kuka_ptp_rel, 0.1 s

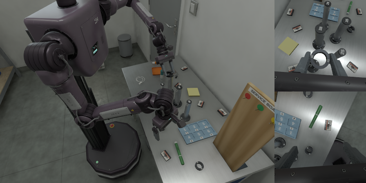R joints 7 3 -10 107 13 -108 32, 480 -184 196, 9 2 -100, -56 -83 -7, 110. L joints 74 80 -105 117 -27 -3 -113, 452 226 198, 39 -47 -79, -77 -64 0, 46. Torso joints 875. Base. Camera 488 -572 843, -22 66 -71, 97 24 -7

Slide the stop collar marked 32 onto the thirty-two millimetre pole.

L: PTP_REL {A1 -0.37, A2 -0.19, A3 -0.07, A4 -1.54, A5 0.40, A6 1.11, A7 -0.77}
L: GRIP(36.2)
